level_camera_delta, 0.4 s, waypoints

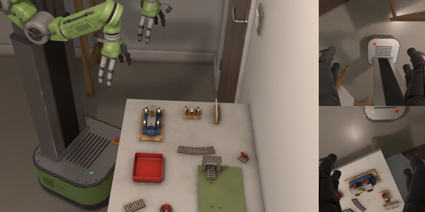R -160 988 1279, 0 100 0, 46 0 89, 126, tips 18 -74 147, 18 74 147, -18 74 147, -18 -74 147. L -26 987 1562, 0 100 0, -46 0 -89, 126, tips 18 74 147, 18 -74 147, -18 -74 147, -18 74 147. Base. Camera 1148, 0 67 74, 100 -1 0

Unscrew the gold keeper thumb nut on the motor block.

R501500500500500500500 L501500500500500500500 B498464551
